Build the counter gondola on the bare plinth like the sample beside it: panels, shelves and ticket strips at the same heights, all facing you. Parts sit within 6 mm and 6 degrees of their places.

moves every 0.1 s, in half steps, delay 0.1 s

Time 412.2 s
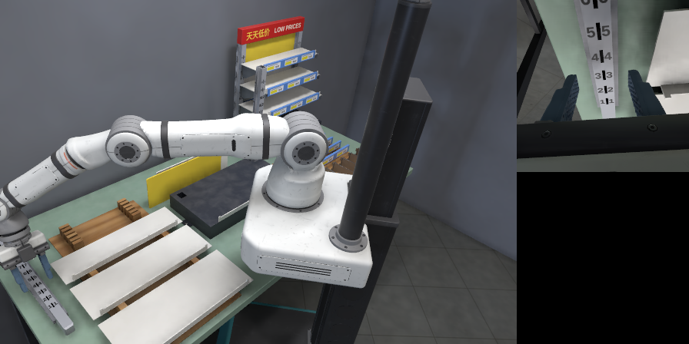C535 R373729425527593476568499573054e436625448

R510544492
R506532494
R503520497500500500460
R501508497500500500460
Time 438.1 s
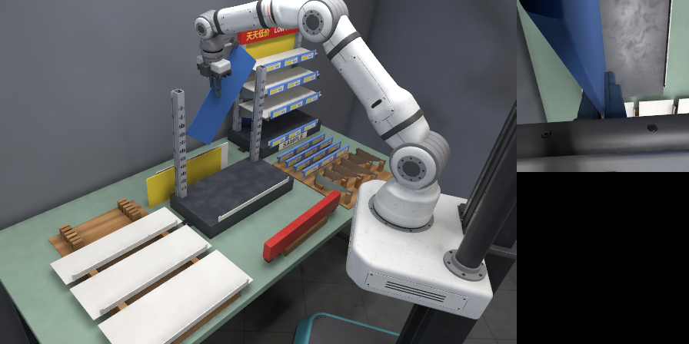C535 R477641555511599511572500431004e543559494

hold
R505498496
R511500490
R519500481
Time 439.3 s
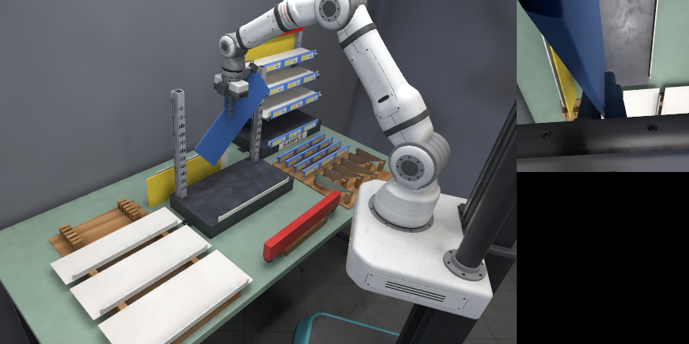C535 R490659544493599492572499431004e553551495

R525588485470500529500
R525588485470502529500
R526586485470502529500
R526586485470500529500
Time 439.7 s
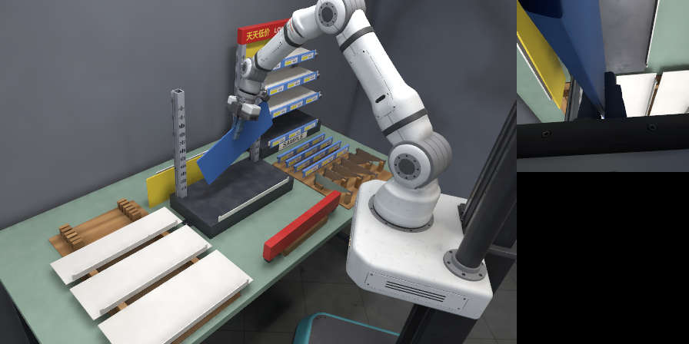C535 R495677541473592471572499430004e555558506

R525584485470500529500
R523576486471500527500
R520566489476502523500
R516550492483502518500
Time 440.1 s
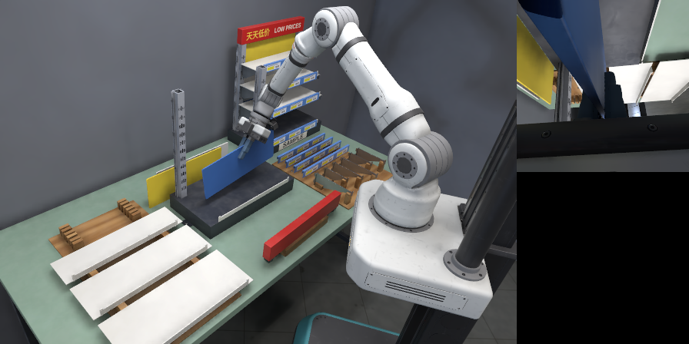C535 R499693538457578454572499430004e556572519

R511532496489502512500
R506514498494500506500
hold
hold
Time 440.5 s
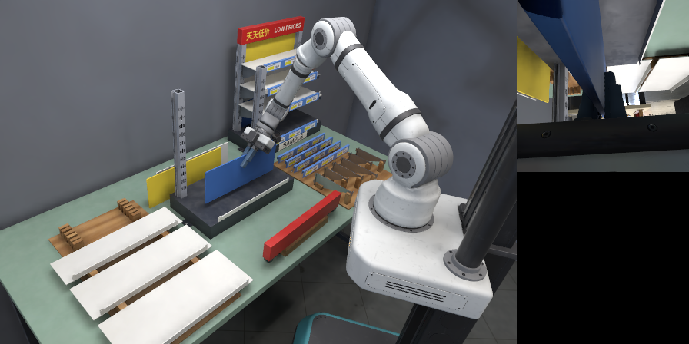C535 R501697538452573451571499430004e557577523

hold
hold
R500502500
R500508500
R500514500
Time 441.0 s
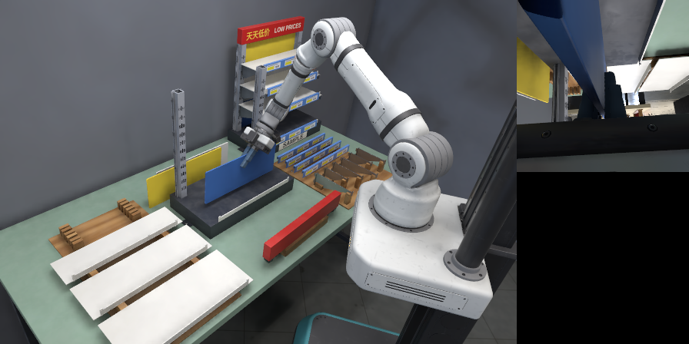C535 R501698538452573451571499430004e557577523

R502518499
R502516499
R500512500500500500511
hold
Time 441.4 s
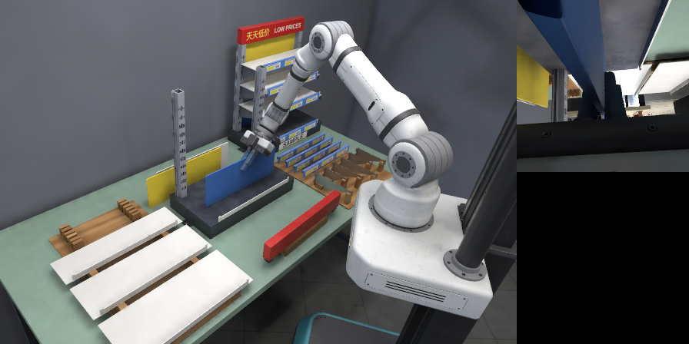C535 R501701537452573451571499430004e556580524

hold
hold
hold
R502500499504500499500
R502502499506500494500
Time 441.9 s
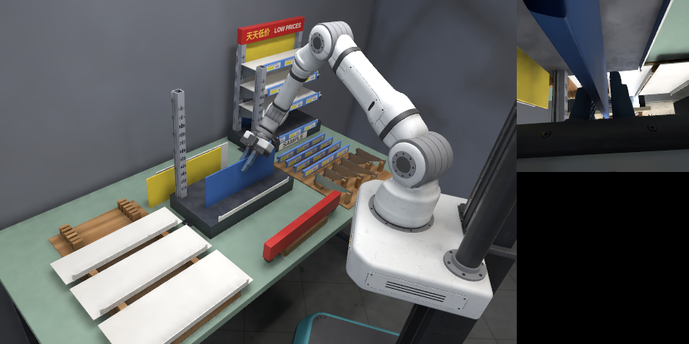C535 R501702537452573451571499430015e556579524

R499502498513500487500
R499502498519500481500
R501502497523500475500
R502502499526500472500
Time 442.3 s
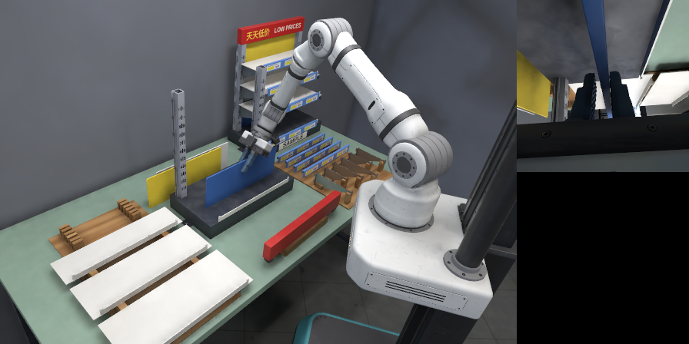C535 R501702537460582459571499430015e553574519

R502502499528500471500
R501500502527500474500
R501500502524500477500
R501500502521500482500
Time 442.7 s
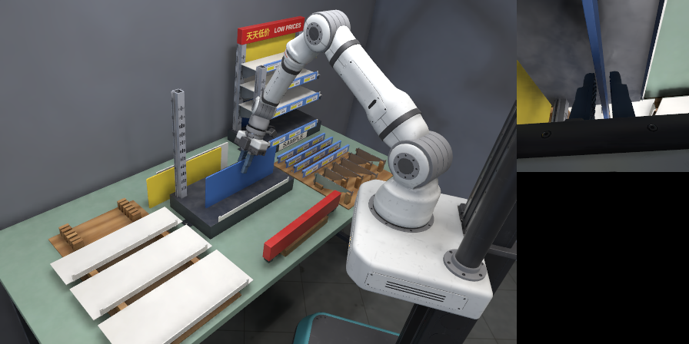C535 R501702537477594475571499430015e549569511

R498498501516500486500
R498498501512500492500
hold
hold
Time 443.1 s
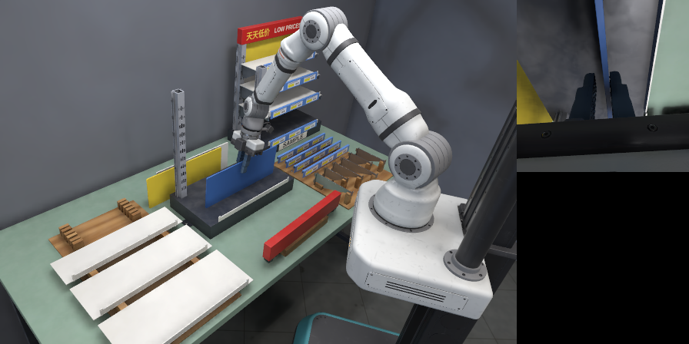C535 R501702538485598485571500430015e547568508

hold
hold
hold
hold
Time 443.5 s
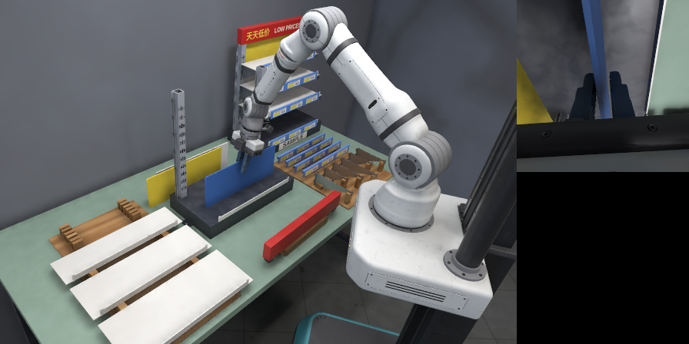C535 R501702538485598485571500430015e547568508

R500500500500500500485
hold
hold
hold
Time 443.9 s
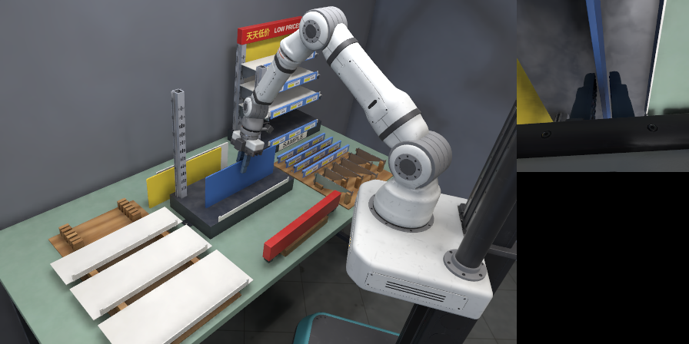C535 R501702538485598485571500430005e547568508

hold
hold
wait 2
R502494499
R502486499
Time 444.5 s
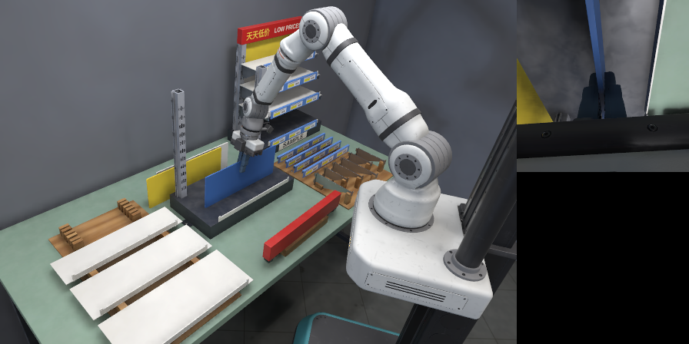C535 R501702538485598485571500430004e547568508

R500468500
R498448501
R497420503
R495400504
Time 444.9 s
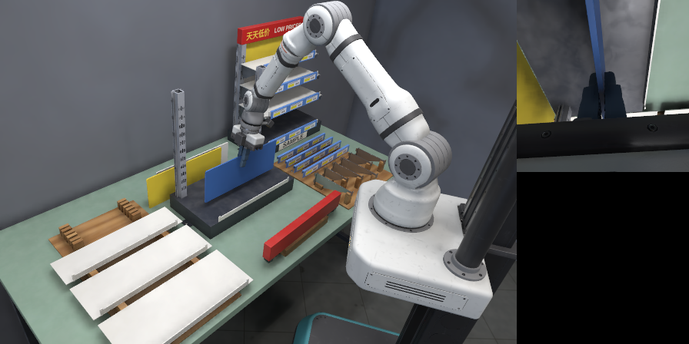C535 R501693538485598485571500430004e550561505

R492382507
R490372508
R489368510
R487368511497498499500
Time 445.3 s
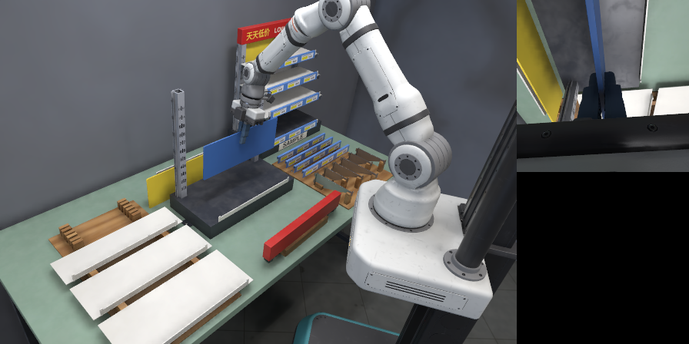C535 R499668540485598486571500430004e557549497

R486368513
R484368514
R484368516
R482368517
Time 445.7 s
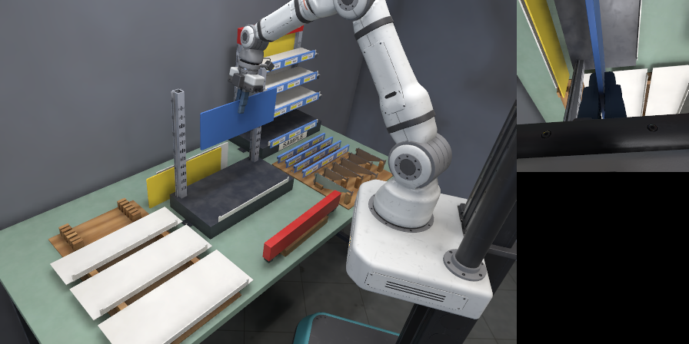C535 R496641543486598485572499430004e563542491

R477370520
R474372524
R469378527
R467386532
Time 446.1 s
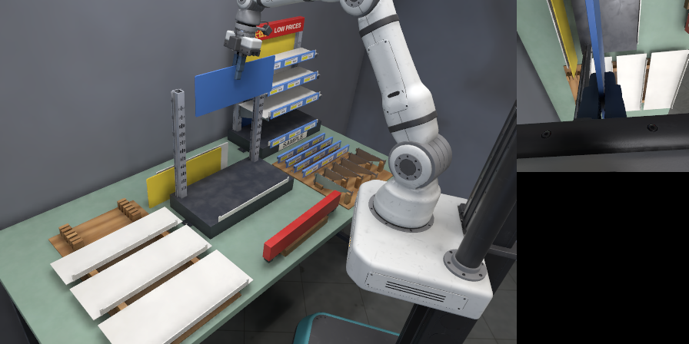C535 R491615547486598485571499430004e563542490

R462410536
R458436539500498500500
R461468534
R469492527
